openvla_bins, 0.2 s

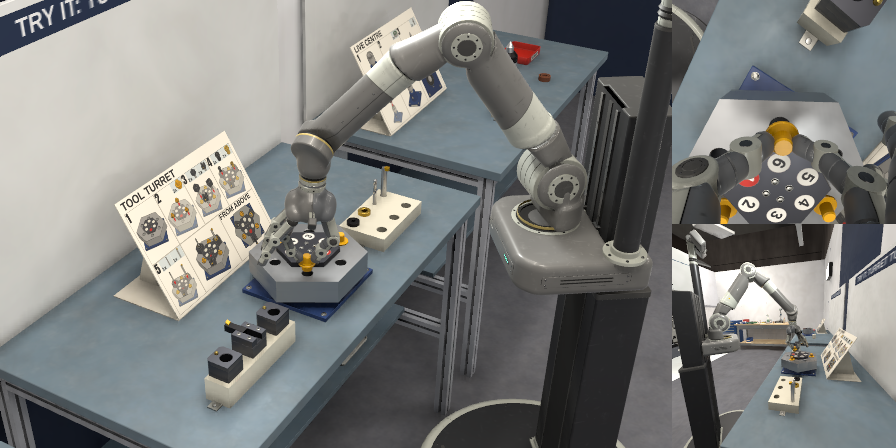R -66 68 2145, -8 85 53, -100 -7 -5, 14, tips 0 -21 175, 30 97 176, 0 16 178, -30 94 176. Base. Camera 2133, 1 -85 -53

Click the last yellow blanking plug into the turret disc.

128 131 130 128 128 128 0 128 128 128 128 128 128 128 128 128 128 128 128 128 128 128
